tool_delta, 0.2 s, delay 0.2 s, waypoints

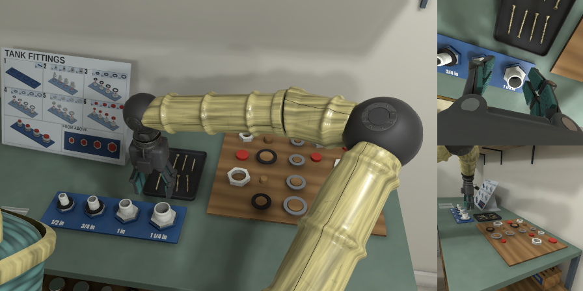R -169 768 699, -1 100 1, 99 1 -15, 67. Base. Camera 869, -1 67 74, 100 1 0

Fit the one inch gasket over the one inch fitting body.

R511555500499500498500 B501500500
